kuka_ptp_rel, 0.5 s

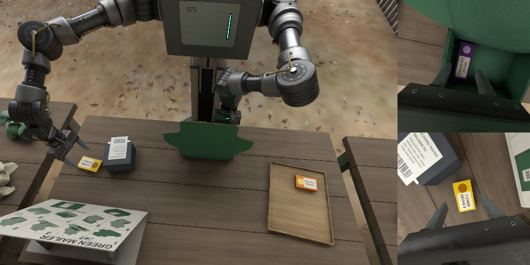R joints 90 52 -122 64 -53 27 -152, 555 -506 897, 4 26 -97, 99 -17 0, 78. L joints 92 5 -123 129 -70 -31 32, 384 106 906, 26 -1 -97, -1 -100 1, 57. Torso joints 810. Base. Camera 889 28 1690, -54 -4 -84, -9 100 1

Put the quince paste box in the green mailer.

R: PTP_REL {A1 -0.51, A2 -0.02, A3 0.03, A4 -0.28, A5 0.46, A6 0.04, A7 -0.10}
L: PTP_REL {A1 1.66, A2 16.26, A3 -5.59, A4 2.06, A5 0.53, A6 -0.72, A7 11.99}
L: GRIP(75.7)
SET_torso({t1 3.7})
